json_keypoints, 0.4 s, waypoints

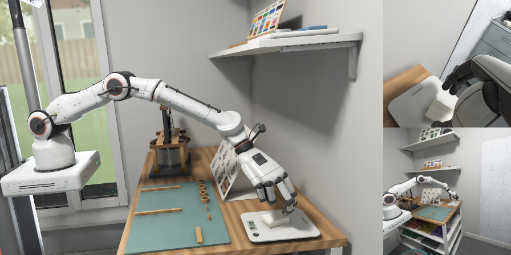R 873 -288 94, 22 11 -97, 39 -92 -2, 71, tips 21 20 177, 34 112 178, 9 113 178, -14 57 94, -30 55 84. Base. Camera 589 -1141 554, 3 98 -21, 100 -5 -8
{"arm": {"points": [847.2, -301.6, 210.2, 855.8, -246.5, 94.7, 891.0, -330.1, 93.1], "thumb": [20.7, 20.4, 176.6], "index": [33.5, 112.3, 178.1], "middle": [9.2, 112.6, 177.7], "ring": [-14.1, 57.1, 93.5], "little": [-30.1, 55.4, 84.4]}, "base": [0.0, 0.0, 0.000]}

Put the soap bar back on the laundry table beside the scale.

{"arm": {"points": [859.9, -307.3, 215.8, 847.4, -250.6, 99.5, 907.8, -330.6, 97.2], "thumb": [21.3, 15.3, 176.6], "index": [33.5, 117.7, 178.1], "middle": [9.2, 117.3, 177.7], "ring": [-14.2, 57.5, 93.3], "little": [-30.4, 55.8, 83.0]}, "base": [0.1, -0.1, 0.000]}
